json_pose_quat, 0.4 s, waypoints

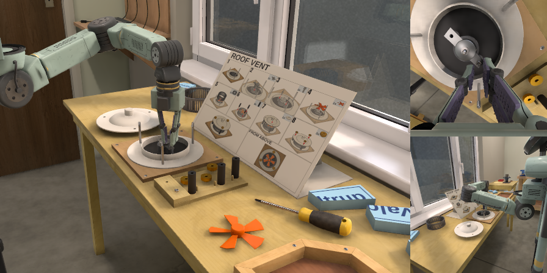R 609 -250 73, 0 0 -100, 71 -70 0, 15. Base. Camera 134 -1264 568, 46 79 -40, 86 -50 1
{"arm": {"position": [0.609, -0.250, 0.073], "rotation": [0.002, -0.923, -0.385, -0.002], "gripper": 0.015}, "base": [0.000, 0.000, 0.000]}

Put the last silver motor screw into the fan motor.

{"arm": {"position": [0.609, -0.250, 0.080], "rotation": [0.002, -0.923, -0.384, -0.001]}}
